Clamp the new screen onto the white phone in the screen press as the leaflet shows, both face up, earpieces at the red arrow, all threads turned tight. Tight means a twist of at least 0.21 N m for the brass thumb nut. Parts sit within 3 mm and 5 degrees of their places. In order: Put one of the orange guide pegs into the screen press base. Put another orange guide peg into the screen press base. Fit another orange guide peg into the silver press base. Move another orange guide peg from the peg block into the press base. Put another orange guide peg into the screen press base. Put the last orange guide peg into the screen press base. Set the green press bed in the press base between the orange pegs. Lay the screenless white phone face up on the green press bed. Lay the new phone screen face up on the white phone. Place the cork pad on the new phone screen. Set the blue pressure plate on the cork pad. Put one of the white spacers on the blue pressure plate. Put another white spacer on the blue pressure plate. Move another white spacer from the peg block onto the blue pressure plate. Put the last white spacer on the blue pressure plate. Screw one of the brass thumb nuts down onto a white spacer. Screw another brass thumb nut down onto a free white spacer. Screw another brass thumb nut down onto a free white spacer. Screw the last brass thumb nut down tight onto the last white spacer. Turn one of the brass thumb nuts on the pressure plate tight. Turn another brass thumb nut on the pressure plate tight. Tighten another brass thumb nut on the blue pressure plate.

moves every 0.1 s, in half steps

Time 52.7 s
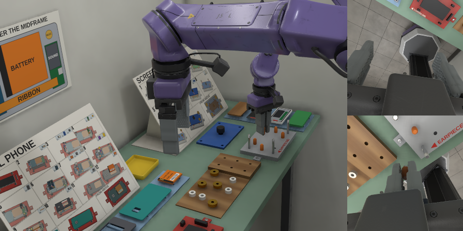C525 R559673576499600500588501547011e591540570 L490604444500600500523500597094e559546395

R577548577
R551580552
R528594529
R510584513
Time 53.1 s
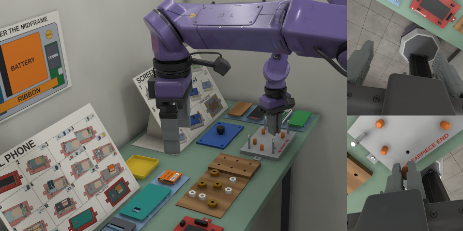C525 R569682585500600499588500547011e589546579 L490603444500600500523500597094e559546395

R504556505
hold
hold
hold
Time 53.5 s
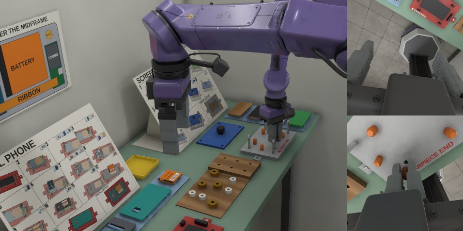C525 R569689586500600500588500547011e584552580 L490604444500600500523500597094e559546395

hold
hold
R500506500
R503512500
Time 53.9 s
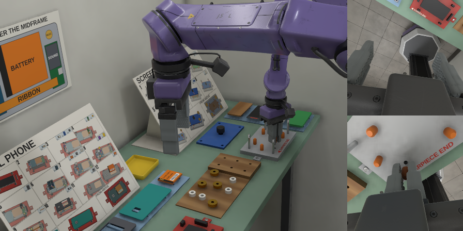C525 R569690586500600500588500547011e583552580 L490604444500600500523500597094e559546395

R503518500
R500520500
R500522500
R500520500
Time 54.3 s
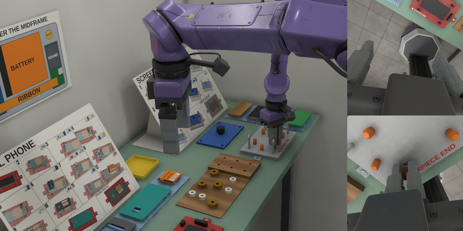C525 R570692586500600500588500547011e581554581 L490604444500600500523500597094e559546395

R501518498
R501514498
hold
hold
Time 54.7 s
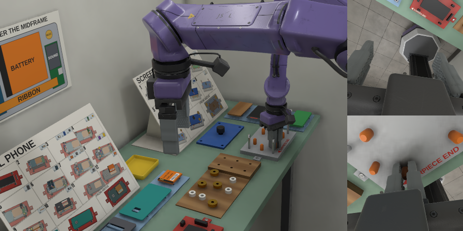C525 R570695586500600500588500547011e580557581 L490604444500600500523500597094e559546395

hold
hold
R503500500500500500513
hold
hold
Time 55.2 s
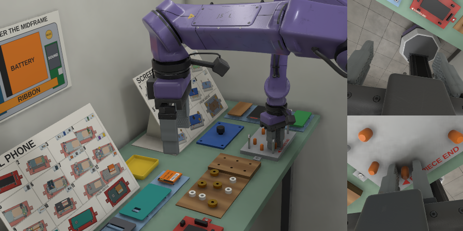C525 R570695586500600500588500547024e579557581 L490604444500600500523500597094e559546395

R500500500
R500496500
R500482500
R500462500
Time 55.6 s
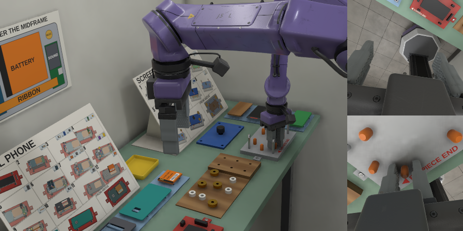C525 R570694586500600500588500547024e580556581 L490604444500600500523500597094e559546395

R504442505
R511428516500502500505
R528428542500510500500
R547438570500522500525
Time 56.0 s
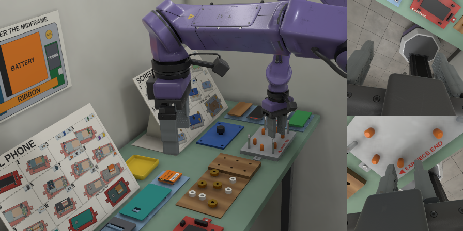C525 R572683590500600500589500545042e588548581 L490604444500600500523500597094e559546395

R563456595498552499500
R572472606498580499514e588486550
R579486614498594499500
R581494618500596500503
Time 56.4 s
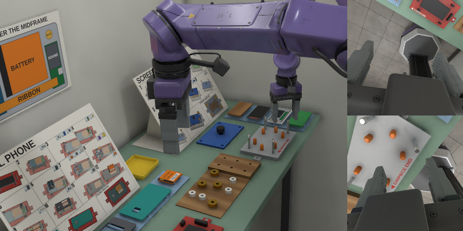C525 R583679606500600499600501507066e603544588 L490604444500600500523500597094e559546395

R581502618500600500500
R579510617501602498500
R575524612501588498500
R570536602501562498500
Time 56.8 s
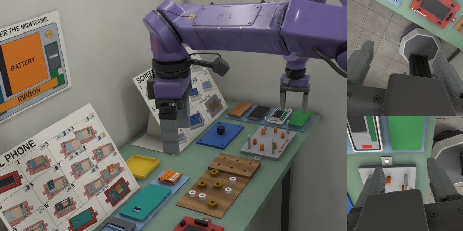C525 R596681626500600499589500454066e613549598 L490604444500600500523500597094e559546395

R554546580501536498500
R538550555
R521538529
hold
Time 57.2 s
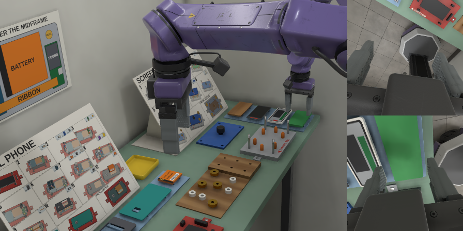C525 R601688632500600499585500447066e614554603 L490603444500600500523500597094e559546395

hold
hold
hold
hold
R502512504500500500496
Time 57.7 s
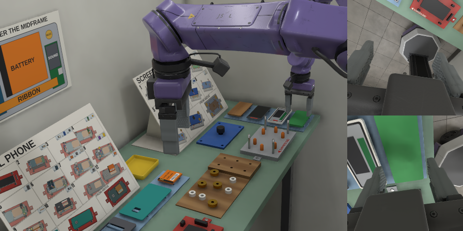C525 R601688633500600500585500447066e614555603 L490604444500600500523500597094e559546395

R504524508
R505530506
R504530505
R502528501
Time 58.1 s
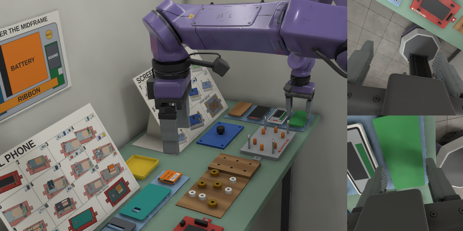C525 R602692634500600500585500447062e614559605 L490604444500600500523500597094e559546395

R500524500
R498520499
R500514500
hold
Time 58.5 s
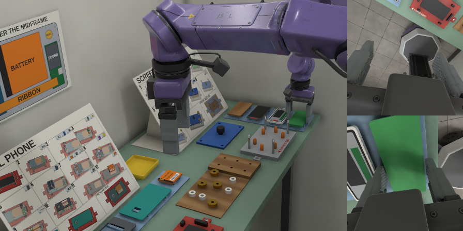C525 R602695634500600500585500447062e613561607 L490604444500600500523500597094e559546395

hold
hold
R501500498500500500491
hold
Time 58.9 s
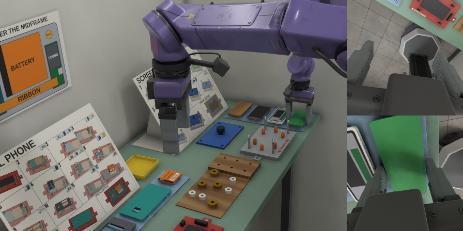C525 R602696634500600500585500447058e613562607 L490604444500600500523500597094e559546395

hold
R500500500
R500500500500500500495
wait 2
R500476500
R500448500
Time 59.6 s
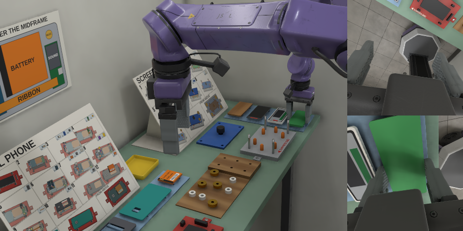C525 R602695634500600500585500447057e613561607 L490604444500600500523500597094e559546395

R500408500
R495384494e530412442
R473388469e513414431
R447412441500500500500e487428429
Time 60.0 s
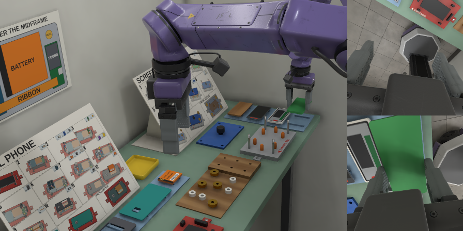C525 R600680633500600500585500447057e616549599 L490604444500600500523500597094e559546395

R419446415
R402474398
R393490390
R391498386
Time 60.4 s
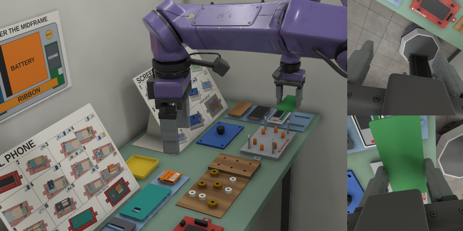C525 R587673619500600501585500447057e607542588 L490604444500600500523500597094e559546395

R391500383
R397508385
R412540404
R435574430
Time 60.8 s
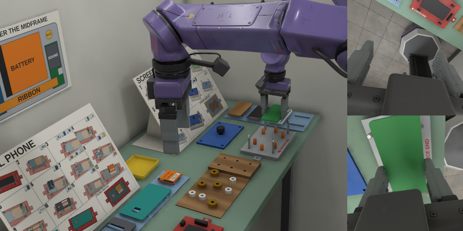C525 R571674602501600501585500447057e594542578 L490604444500600500523500597094e559546395

R462592458
R479586481
R492560494
R498532499
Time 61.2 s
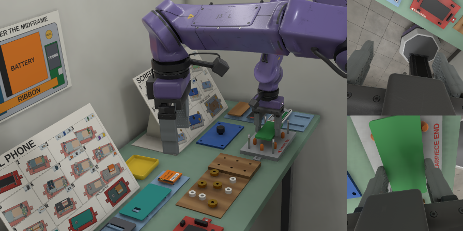C525 R566687597501600500585499447057e584552580 L490604444500600500523500597094e559546395

hold
hold
hold
hold
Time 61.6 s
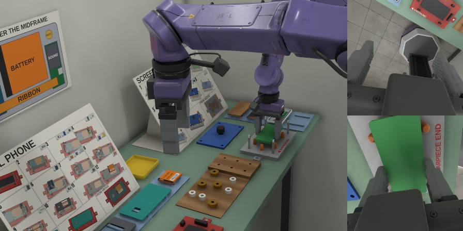C525 R566689596500600500585500447057e583553581 L490604444500600500523500597094e559546395

hold
R500502500
R501502498
R501504498
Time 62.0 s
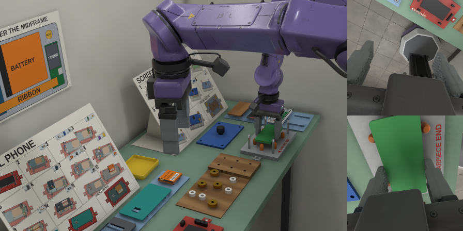C525 R566689597500600500585500447057e583553581 L490604444500600500523500597094e559546395

R500506500
R500506500
R500506500
R500506500
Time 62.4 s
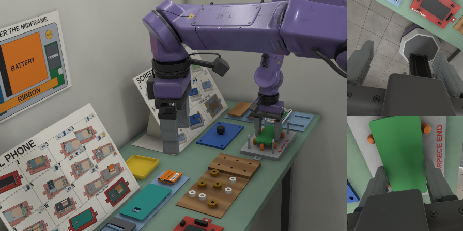C525 R566690597500600500585500447057e582554582 L490604444500600500523500597094e559546395

hold
R500504500
R500506500
R500508500
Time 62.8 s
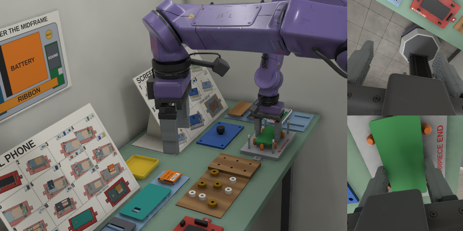C525 R566691597500600500585500447057e582555582 L490604444500600500523500597094e559546395

R501510498
R500512500
R500512500
R500512500
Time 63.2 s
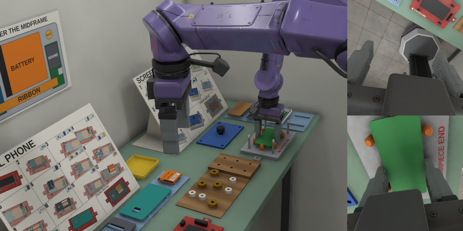C525 R566693597500600500585500447057e581556583 L490604444500600500523500597094e559546395

R500512500
R500512500
R500510500
hold
